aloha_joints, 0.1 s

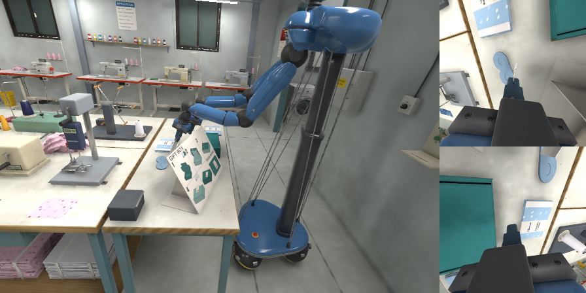R joints -28 37 51 -5 -70 -96, 648 66 953, 31 8 -95, 77 56 30, 0. L joints 4 23 77 3 -82 -95, 648 244 972, 33 -2 -94, -94 1 -33, 0. Torso joints 816. Base. Camera 103 1245 1487, 24 -87 -44, -95 -30 7
[0.069, 0.405, 1.350, 0.046, -1.423, -1.657, 0.00, -0.488, 0.647, 0.888, -0.082, -1.214, -1.675, 0.00, 0.816, 0.000, 0.000, 0.000]

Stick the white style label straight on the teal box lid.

[0.075, 0.406, 1.346, 0.051, -1.421, -1.662, 0.00, -0.492, 0.653, 0.875, -0.086, -1.210, -1.671, 0.00, 0.816, -0.001, -0.047, 0.001]
